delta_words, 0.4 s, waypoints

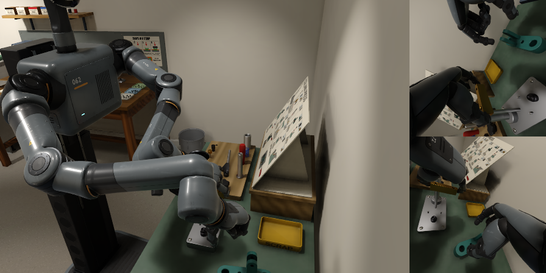R 26 570 527, -10 99 9, 80 2 60, 32, tips 17 13 123, 27 80 125, 6 44 75, -13 40 67. L -1 560 693, 18 84 51, -96 5 26, 48, tips 17 -2 124, 27 -88 125, 6 -45 64, -14 -43 56. Base. Camera 742, -2 48 87, 100 4 0

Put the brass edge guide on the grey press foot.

R away 1 open 1t500500500i500500500m500500499r500500500 L left 21 down 83 away 4 ccw 3 tipright 1 close 15t503475499i498524498m500500500r500500500 B500500500
